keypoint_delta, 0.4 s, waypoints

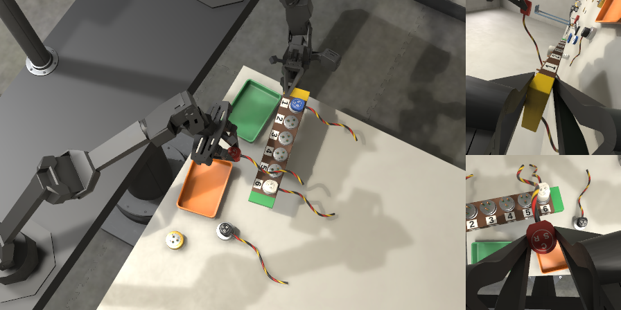R -113 1649 583, 38 90 -21, -32 -8 -94, 28. L 19 1753 766, -18 -11 -98, -7 99 -10, 23. Camera 2690, -6 94 33, 100 7 0

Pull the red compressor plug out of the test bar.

R500500500497499491503501509 L603559549476476508476499508
